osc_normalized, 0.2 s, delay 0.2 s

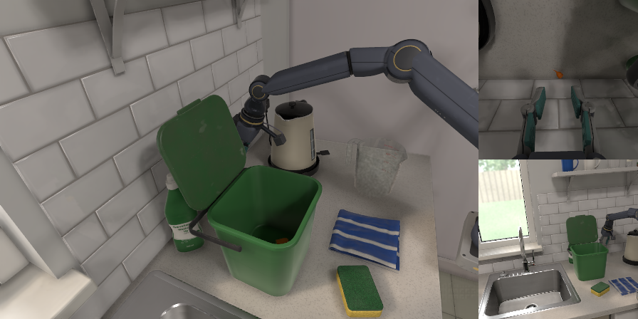R 726 99 1046, 34 12 -93, -28 96 2, 42. Camera 259 586 1477, 58 -61 -54, -76 -64 -10

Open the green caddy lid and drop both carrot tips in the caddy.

[0.087, 0.029, -0.148, 0.005, -0.049, 0.036, 0.13]
